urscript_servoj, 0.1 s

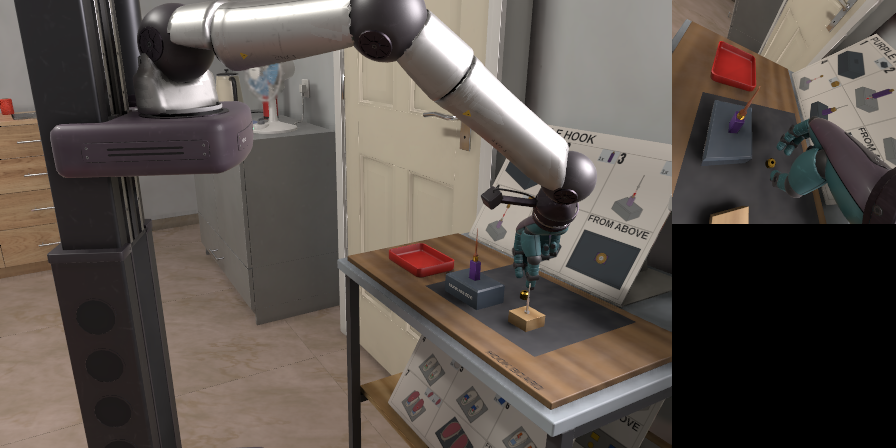R joints 31 87 38 56 -3 50 -105, 633 -20 56, 1 0 -100, 13 99 0, 31, tips 15 24 124, 23 70 126, 6 70 125, -10 41 62, -22 39 57. Torso joints 806. Base. Camera 274 -898 461, 3 95 -32, 100 -4 -3
servoj([0.5393, 1.5105, 0.6563, 0.9797, -0.0460, 0.8782, -1.8316])
rq_move(173)
set_thumb([0.015, 0.024, 0.124])
set_index([0.023, 0.070, 0.126])
set_middle([0.006, 0.070, 0.125])
set_ring([-0.010, 0.041, 0.062])
set_little([-0.022, 0.039, 0.057])
set_torso([0.806])
set_base([0.000, 0.000, 0.0000])

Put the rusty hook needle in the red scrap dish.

servoj([0.5412, 1.4999, 0.6571, 0.9885, -0.0448, 0.8815, -1.8262])
rq_move(174)
set_index([0.024, 0.069, 0.126])
set_ring([-0.010, 0.041, 0.064])
set_little([-0.022, 0.039, 0.059])
